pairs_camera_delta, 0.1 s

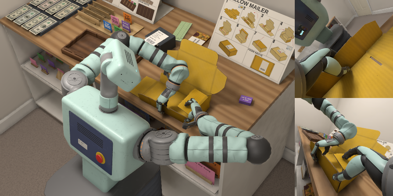R 169 62 1792, -37 25 90, 11 -95 31, 58, tips 13 5 105, 18 73 105, 6 79 105. L 71 52 1891, 3 72 70, 67 -53 52, 2, tips 13 -33 103, 18 -48 105, 3 -48 104. Base. Camera 2230, -8 -69 -72

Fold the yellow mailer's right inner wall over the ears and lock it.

R: position x=-1 y=+2 z=+5 rotation rx=-0.5 ry=-0.3 rz=-0.8 grip=-5 thumb thumb_x=+0 thumb_y=+3 thumb_z=+0 index index_x=+0 index_y=-2 index_z=+0 middle middle_x=-3 middle_y=-2 middle_z=+1 | L: position x=-7 y=-16 z=-24 rotation rx=+3.7 ry=+1.0 rz=-3.8 grip=+21 thumb thumb_x=+0 thumb_y=+11 thumb_z=+1 index index_x=+0 index_y=-9 index_z=+0 middle middle_x=+0 middle_y=-8 middle_z=+1 | base forward=+0 left=+0 turn_left=+0.0
